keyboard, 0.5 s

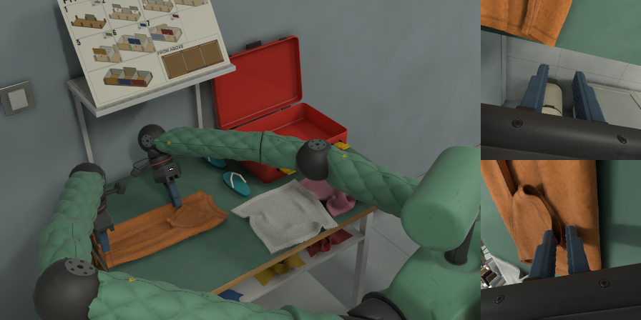R -234 1144 1388, 31 84 -45, -47 55 69, 14. L -398 1064 1132, 0 100 0, 56 0 -83, 30. Camera 1978, -2 58 81, 100 3 0

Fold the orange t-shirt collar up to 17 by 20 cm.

R> a6 r11 w8 i4 j3
